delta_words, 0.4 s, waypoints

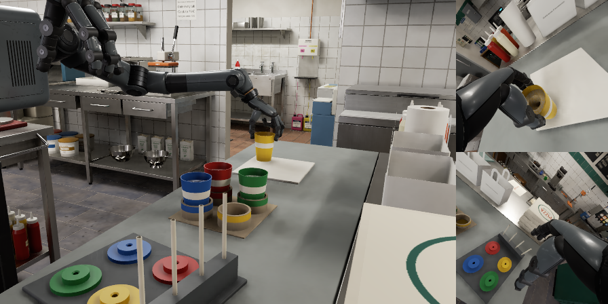R -213 25 545, 0 100 0, 94 0 -35, 96, tips 17 -13 122, 29 106 123, 6 107 125, -18 107 121. L 134 295 1299, -1 100 0, -98 -1 19, 66, tips 17 -5 124, 27 -87 125, 6 -88 125, -13 -40 67. Camera 392, 0 26 96, 100 -1 0

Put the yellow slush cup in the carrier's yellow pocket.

R right 0 L up 2 close 17t500487500i500506500m500507499r500500495
